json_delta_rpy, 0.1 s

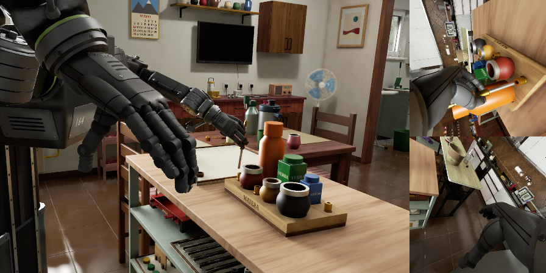R 355 -423 313, 2 1 -100, 98 -18 2, 81, tips 13 -17 100, 18 95 101, 3 95 102, -10 96 99, -24 93 82. L 453 375 163, 64 42 -64, -55 84 1, 10, tips 13 -27 104, 21 -50 105, 5 -50 105, -8 -36 47, -18 -35 43. Base. Camera 458 -749 426, -11 97 -21, 99 12 4

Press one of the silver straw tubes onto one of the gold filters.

{"left": {"grip": 0.00}}
